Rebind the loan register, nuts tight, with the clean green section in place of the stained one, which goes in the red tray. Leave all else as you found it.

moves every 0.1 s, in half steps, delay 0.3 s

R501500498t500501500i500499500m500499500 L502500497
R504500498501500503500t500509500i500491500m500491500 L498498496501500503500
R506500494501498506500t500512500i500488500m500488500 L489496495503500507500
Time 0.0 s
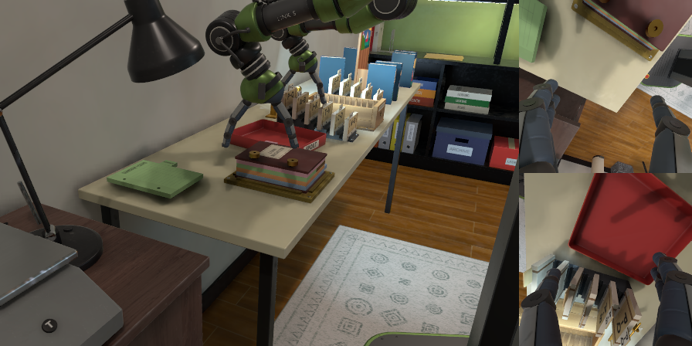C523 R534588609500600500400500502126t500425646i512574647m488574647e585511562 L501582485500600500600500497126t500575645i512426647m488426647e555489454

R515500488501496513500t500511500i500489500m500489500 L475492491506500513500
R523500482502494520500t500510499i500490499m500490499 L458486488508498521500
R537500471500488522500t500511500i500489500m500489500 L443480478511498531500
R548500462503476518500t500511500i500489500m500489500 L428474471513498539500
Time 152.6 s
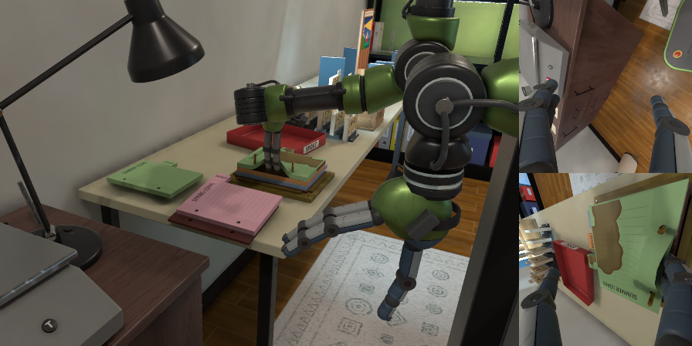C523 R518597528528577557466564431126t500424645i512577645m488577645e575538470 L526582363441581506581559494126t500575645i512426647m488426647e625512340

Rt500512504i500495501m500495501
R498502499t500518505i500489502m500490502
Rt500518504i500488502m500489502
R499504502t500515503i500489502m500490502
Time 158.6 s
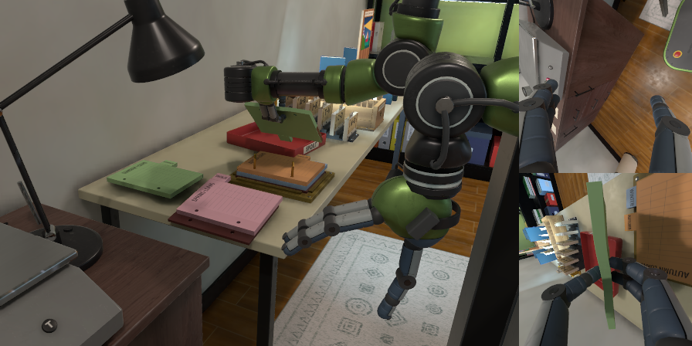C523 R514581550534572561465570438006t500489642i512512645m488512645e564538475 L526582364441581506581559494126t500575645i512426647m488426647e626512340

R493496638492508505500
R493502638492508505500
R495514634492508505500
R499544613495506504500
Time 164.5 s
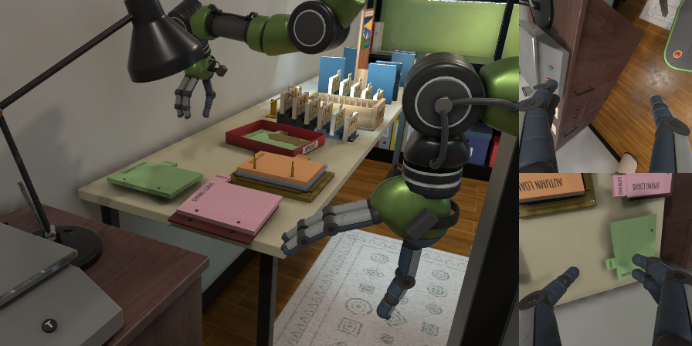C523 R457582538489597478452475416076t500453645i512545647m488545647e530524496 L526582364441581506581559494126t500575645i512426647m488426647e626512341

R469494473486496508500
R484498488492498505500
hold
hold
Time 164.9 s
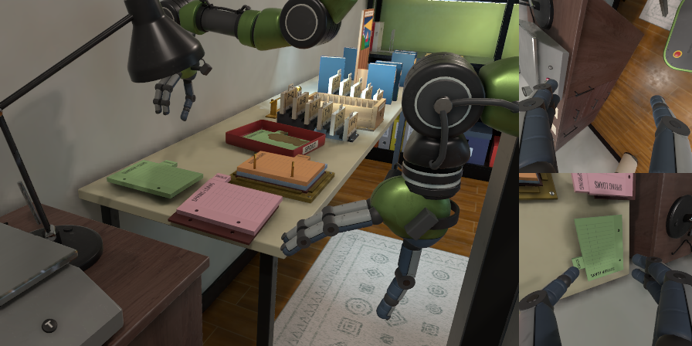C523 R446579526482591463459459418076t500453645i512545647m488545647e526522496 L526582364441581506581559494126t500575645i512426647m488426647e626512341

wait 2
R501512503e506518483 L504512517e518508568
R501530503e506536483 L504528517e518526568
R501550503e506552483 L502548515e518542568
R501562503e505560482 L503558514e517550570
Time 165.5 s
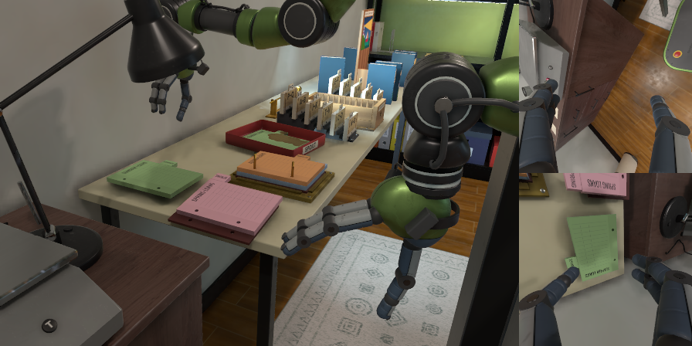C523 R445578525481590461461457419076t500453645i512545647m488545647e525521496 L526582364441581506581559494126t500575645i512426647m488426647e626512341

R500564504e504560483 L503562514e518552568
R501558503e504560483 L503556514e518550568
R501544503e505560484 L503544514e519548567
Re506542483 Le519532567
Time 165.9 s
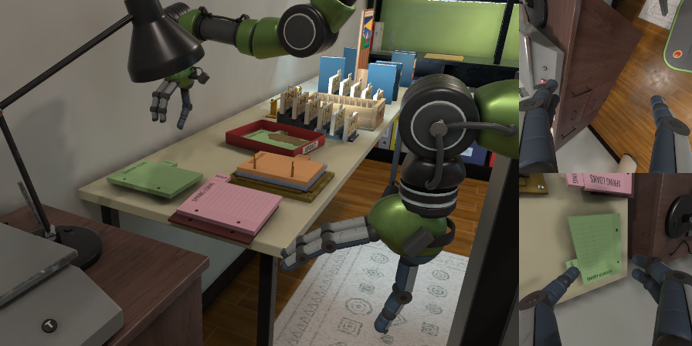C523 R445585525481590461461457419076t500453645i512545647m488545647e525527496 L526589364441581505581559494126t500575645i512426647m488426647e625518341

hold
hold
hold
hold
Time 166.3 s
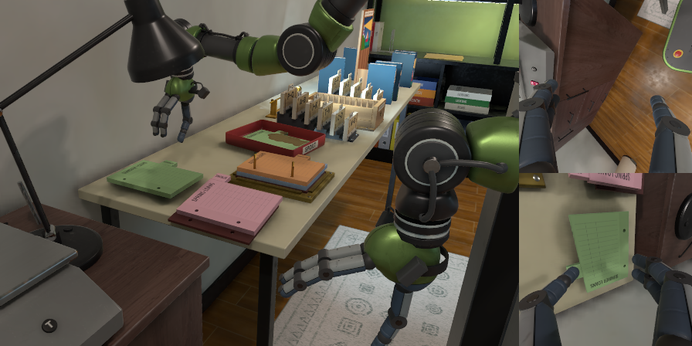C523 R445593525481590461461457419076t500453645i512545647m488545647e525536496 L526597364441581505581559494126t500575645i512426647m488426647e626527341

hold
R498514503t500508500i500492500m500492500
R497526505503500499500t500503500i500498500m500498500
R496546507t500512499i500491499m500491499
R493564507506500499500t500505500i500495500m500495500 L504502517
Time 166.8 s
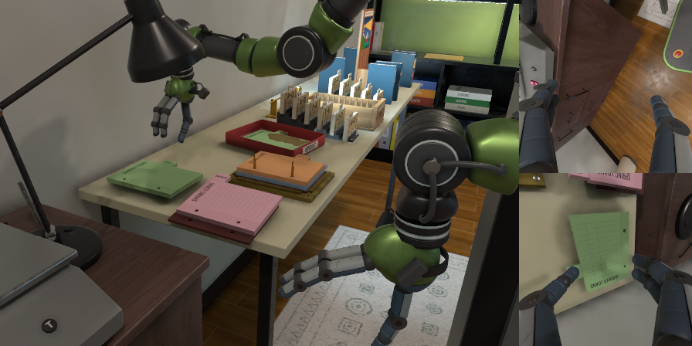C523 R445593525481590461461457419075t500453645i512545647m488545647e525536496 L526597364441581505581559494126t500575645i512426647m488426647e626527341

R492576509507500497500t500505500m500495500
R490578508507500497500t500502500m500498500
R492568509t500513498i500491499m500491499
R494554506503500499500t500502500i500497500m500497500
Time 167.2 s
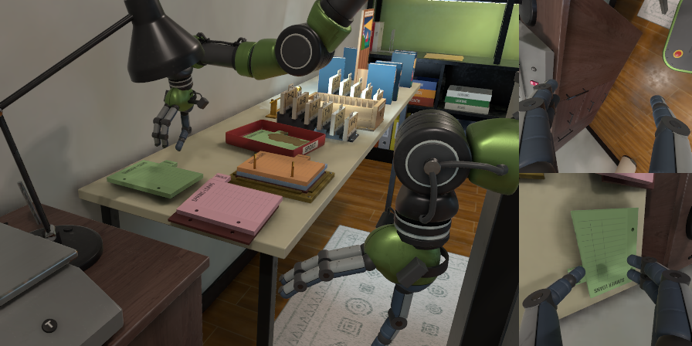C523 R444601526482591463460459418058t500463645i512538647m488538646e524535497 L526597364441581506581559494126t500575645i512426647m488426647e626527342

R497542505t500508499i500493499m500493499
R498536503t500495501i500502500m500502500
R498532503
R498528503t500499501i500500501m500501501
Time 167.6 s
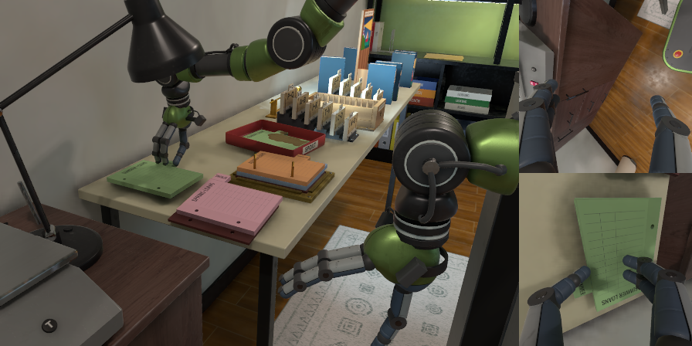C523 R443612527483592465460461417046t500469645i512532646m488532646e520532498 L526597364441581506581559494126t500575645i512426647m488426647e626527341

R496524502504500498500t500506500i500496500m500496500
R494520501506500499500t500503500i500497500m500497500
R496514500i500499500m500499500
R497514498t500508498i500492499m500493499
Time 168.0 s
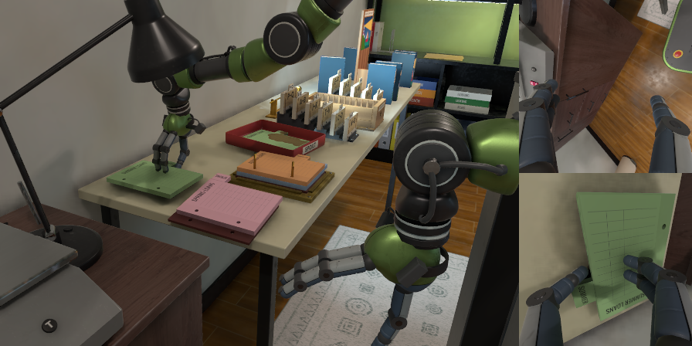C523 R443617527483592465460461417049t500467645i512533647m488533646e518530499 L526597364441581506581559494126t500575645i512426647m488426647e626527341

R498512496505500496500t500519494i500484497m500485497
R496510495509500494500t500527490i500478495m500479495
R497508493511500493500
R498510492514500492500t500521492i500481495m500482495
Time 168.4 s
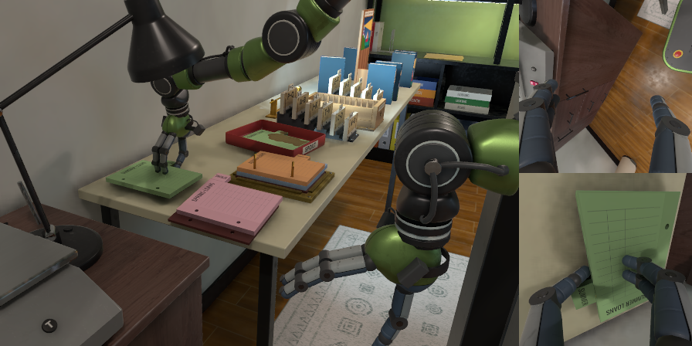C523 R443617526483593467460463416044t500470645i512531646m488531646e517529499 L526597364441581506581559494126t500575645i512426647m488426647e626527341

R500510496515500491500t500512496i500483495m500485496
R499510497515500491500t500509498m500486496
R499508497514500492500i500487497
R499508497514500492500t500510496i500487497m500486496
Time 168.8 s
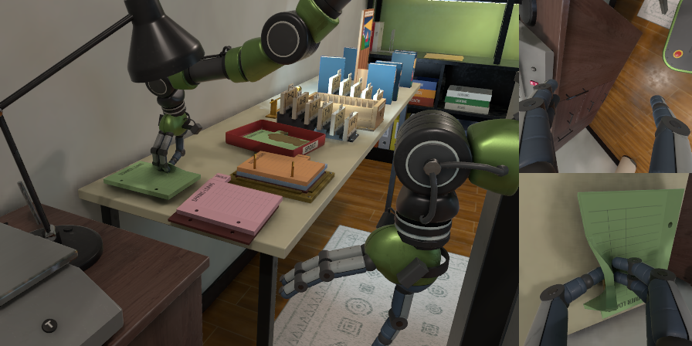C523 R442616525486595473459470414008t500493637i512517643m488517643e516530497 L526597364441581506581559494126t500575645i512426647m488426647e626527341

R500510496t500512496m500485496
R500510496508500495500t500512495i500486496m500485495
R500510496505500496500t500514494
hold
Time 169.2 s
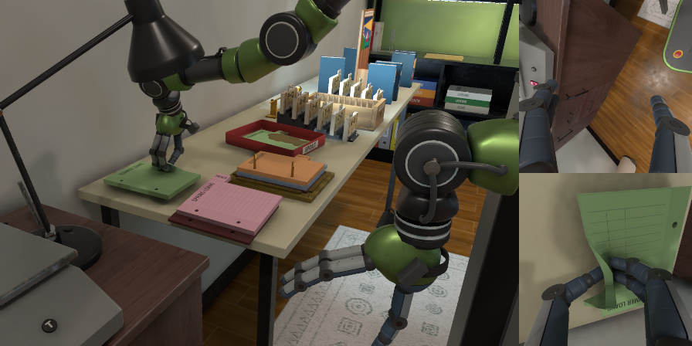C523 R442616525490598481457479412007t500492639i512515644m488515644e515530494 L526597364441581506581559494126t500575645i512426647m488426647e626527341

R501506498
R501502498497500501500
Rt500515493i500486495m500484494
hold
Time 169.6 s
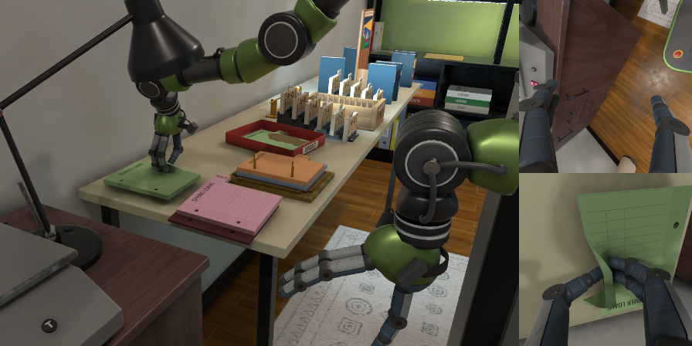C523 R441615525492598484457482411006t500492640i512514644m488515644e514530493 L526597364441581506581559494126t500575645i512426647m488426647e626527341

hold
hold
hold
R500502504497500501500t500515492i500484494m500483493
R500500504493500503500
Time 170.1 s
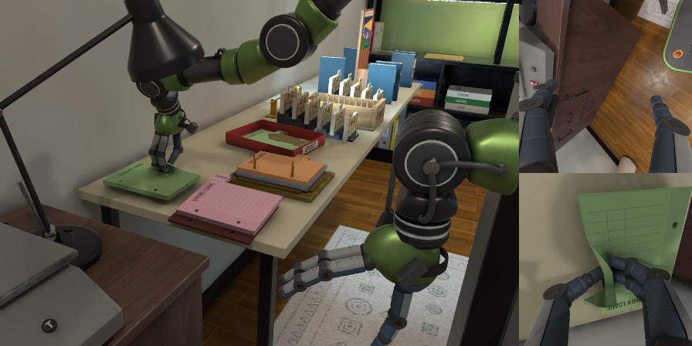C523 R442615524491598483457481412006t500492640i512515645m488515645e515531493 L526597364441581506581559494126t500575645i512426647m488426647e626527341

R499496502487500506500
R499492502480500509500
R499488502475500513500
R499486502470500514500
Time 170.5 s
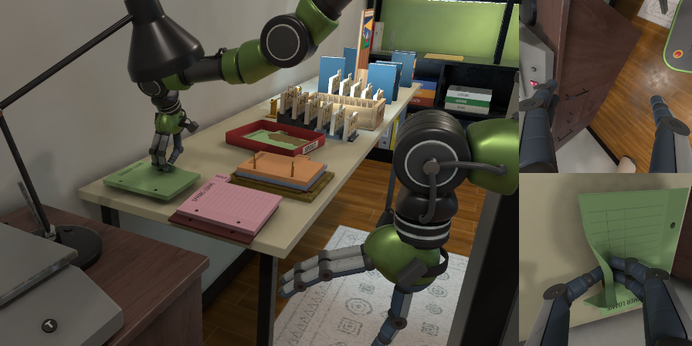C523 R442614524490597479457477412006t500492640i512515645m488515645e516531493 L526597364441581506581559494126t500575645i512426647m488426647e626527341

R499486502470500514500
R496488502473500513500
R496492502482500510500
R498498503489500507500
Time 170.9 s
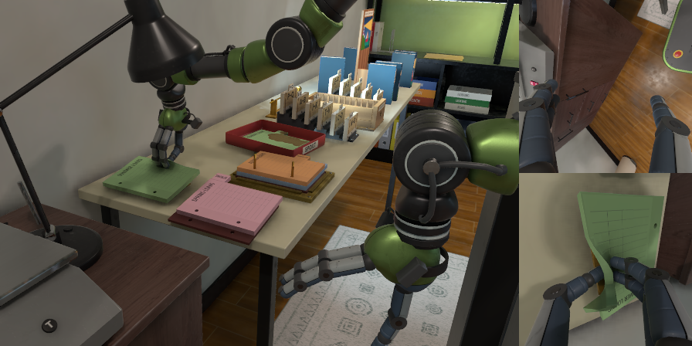C523 R442611523482591464460460418006t500492640i512515645m488515645e519532497 L526597364441581506581559494126t500575645i512426647m488426647e626527341

R499500502
hold
hold
hold
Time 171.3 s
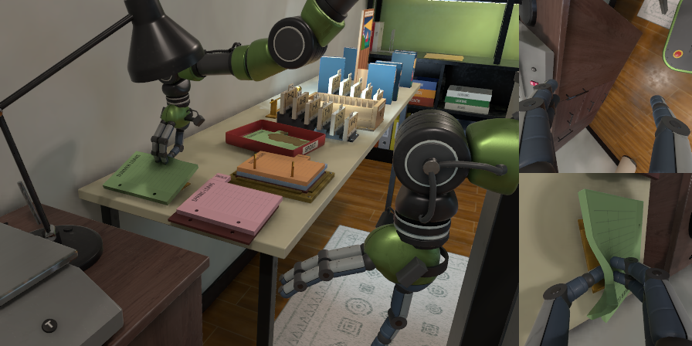C523 R441610523478587456462451422006t500492640i512515645m488515645e520532499 L526597364441581506581559494126t500575645i512426647m488426647e626527341

R500500504 L503498514
R500490504e506496483 L503486514e518484566
R500472504e506478483 L503470514e518468566
R498456503e506464483 L505452515e517452563
R499442502e509462482 L505440515e519446564
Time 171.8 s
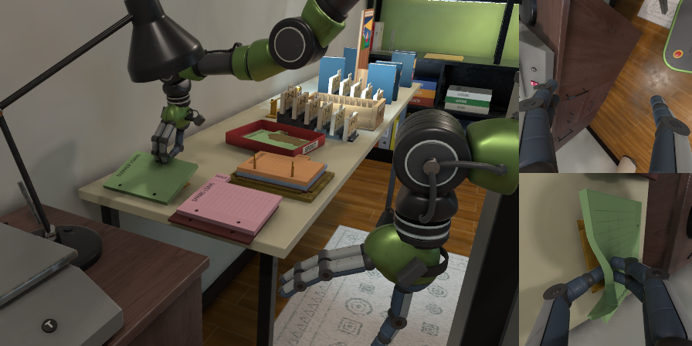C523 R441609523478587456462450422006t500492640i512515645m488515645e521532499 L526597364441581506581559494126t500575645i512426647m488426647e626527341

R499442502e509462482 L504440517e519446564
R501448503e509460482 L502446515e518448566
R500452504e508460484 L502450515e516448567
R500452504e506460483 L502450515e518448568
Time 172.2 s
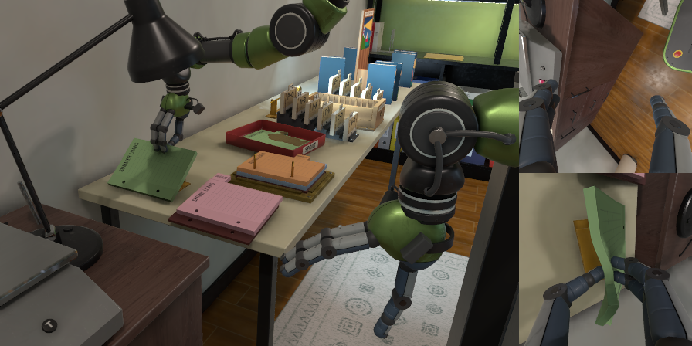C523 R441600523478587456462450422006t500492640i512515645m488515645e521526499 L526588364441581505581559494126t500575645i512426647m488426647e626520341

R500452504e506460483 L504450517e518446568
R501452503e506460483 L504450517e518446568
R501458503e506458483 L504456517e518446568
R499472502e504462483 L505468515e517454570
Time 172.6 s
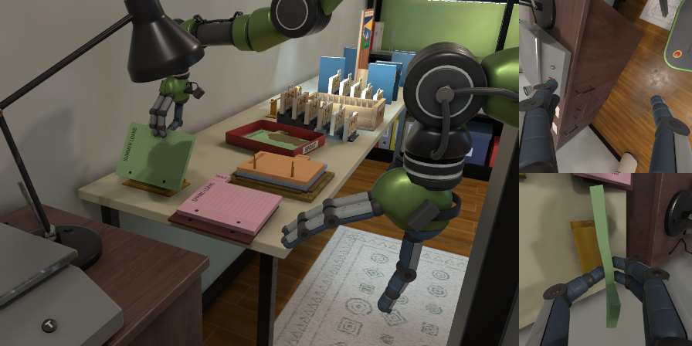C523 R441591523478587456462450422006t500493640i512515645m488515645e521517499 L526579364441581505581559494126t500575645i512426647m488426647e626511340

R498488503
hold
hold
hold
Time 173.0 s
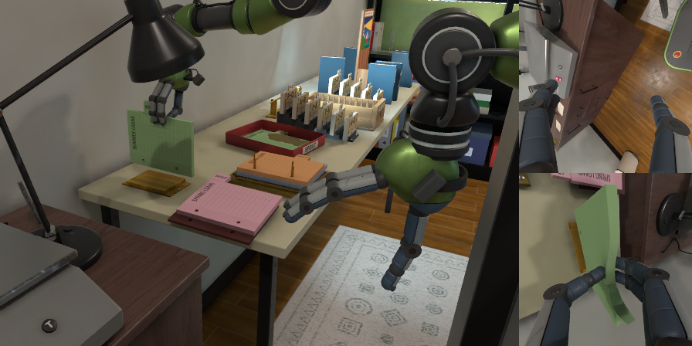C523 R441584523478587456462450422005t500493640i512515646m488515645e521508499 L526571364441581506581559494126t500575645i512426647m488426647e625502340

hold
hold
R511502502496500502500
R524502499491500504500
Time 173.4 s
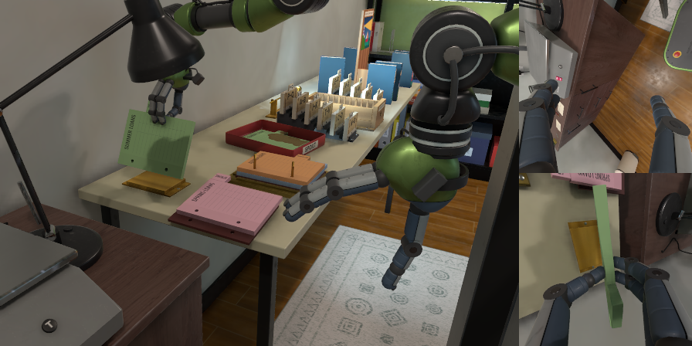C523 R441584523478587456462450422005t500493640i512515646m488515645e520506499 L526571364441581506581559494126t500575645i512426647m488426647e626501340

R551500494483498508500
R574500492476498511500
R599498489470498514500
R616498489464500515500
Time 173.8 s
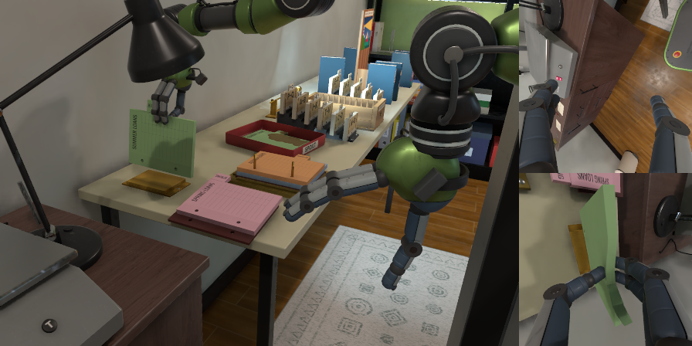C523 R444583522477585453463448423005t500493640i512515646m488515645e522507499 L526571364441581506581559494126t500575645i512426647m488426647e626501340

R626498488463500517500
R629500492467500515500t500514493m500482492
R628500496476500511500
R628502500484498506500
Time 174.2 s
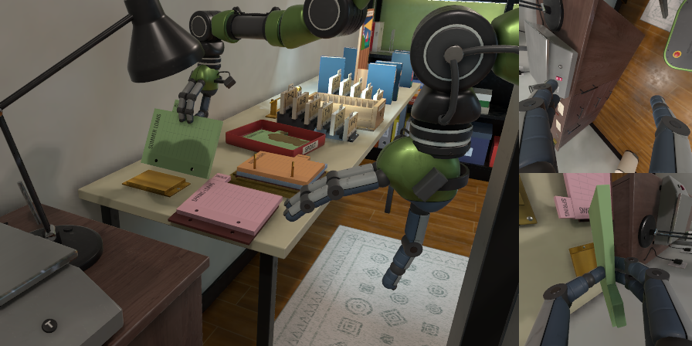C523 R461582520470573439468432434005t500493640i512515646m488515645e537516496 L526571364441581506581559494126t500575645i512426647m488426647e626501340

R629502506490498505500
R628504508491500504500
R627504512493500503500
R623504514493500503500
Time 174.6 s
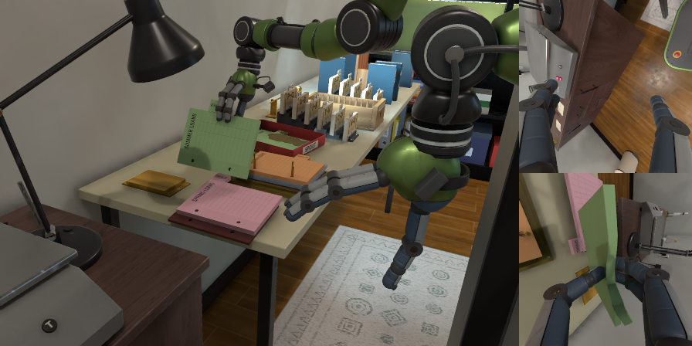C523 R486581518466561429473421445005t500493640i512515646m488515645e557524488 L526571364441581506581559494126t500575645i512426647m488426647e626501340

R612506526494498501500
R592506537494498501500 L501502517
R568508553
R549512564
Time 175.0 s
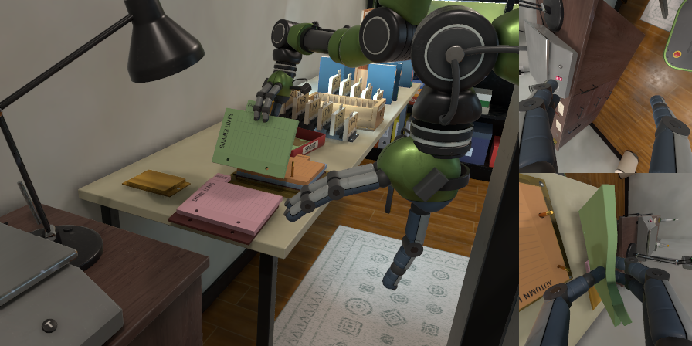C523 R506581520464558427475419448005t500493640i512515646m488515645e564526483 L526571364441581506581559494126t500575645i512426647m488426647e626501340

R535522565
R526532557
R519540545
R514544537
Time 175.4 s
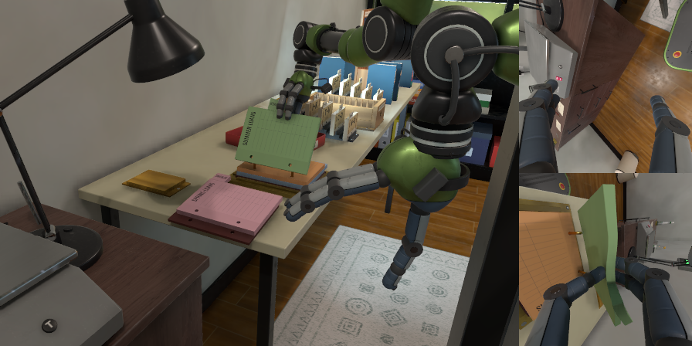C523 R518582528464556426476417449005t500493640i512515646m488515645e566525485 L526571364441581506581559494126t500575645i512426647m488426647e625501340

R513546532
R511548528
R508546524
R507544519
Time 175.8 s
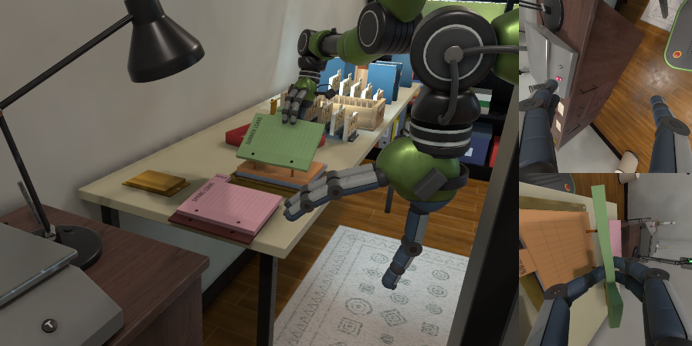C523 R522588536464556425476417449005t500493640i512515646m488515645e564524493 L526571364441581506581559494126t500575645i512426647m488426647e625501340

R505538515
R503534514
hold
R500514507
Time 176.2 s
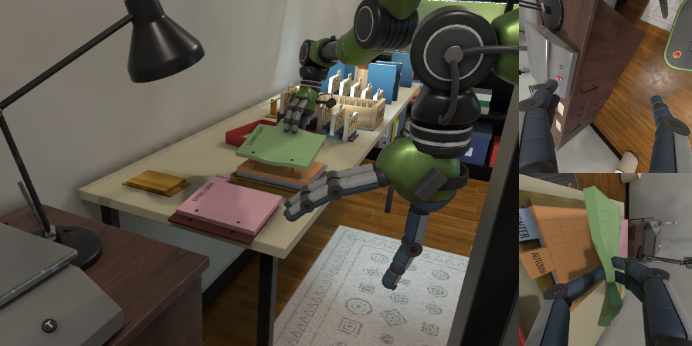C523 R523595539465556425476417449005t500493640i512515646m488515645e563522498 L526571364441581506581559494126t500575645i512426647m488426647e625501340

hold
hold
hold
hold
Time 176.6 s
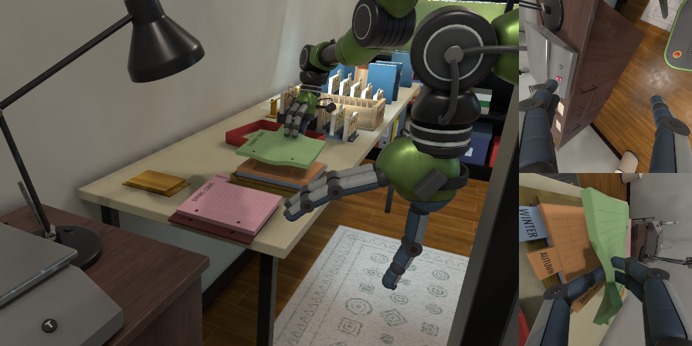C523 R524597540465557426476418449005t500493640i512515646m488515645e563521501 L526571364441581506581559494126t500575645i512426647m488426647e625501340

R500508507
R500510507
hold
hold
Rt500513494m500481491
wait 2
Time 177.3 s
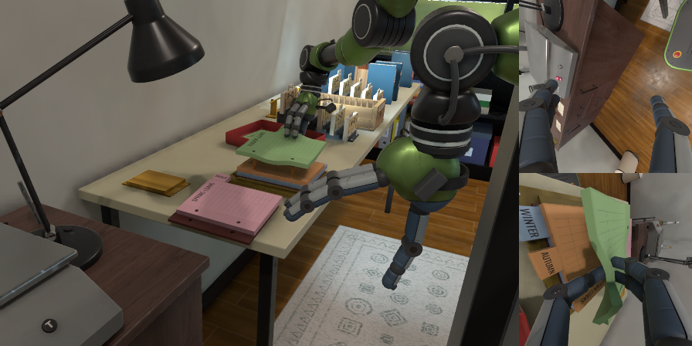C523 R524598540465557426475418449005t500493640i512515646m488515645e563521501 L526571364441581506581559494126t500575645i512426647m488426647e625501340

R500506507500502500500
R502506508500504500500
R504508512
R504508512
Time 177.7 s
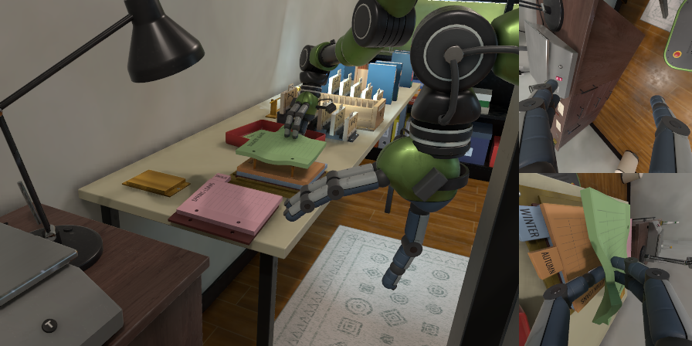C523 R524598540464557426475418449005t500493640i512515646m488515645e563521501 L526571364441581506581559494126t500575645i512426647m488426647e625501340

R505510515
R505510515
R505510515
R503508514
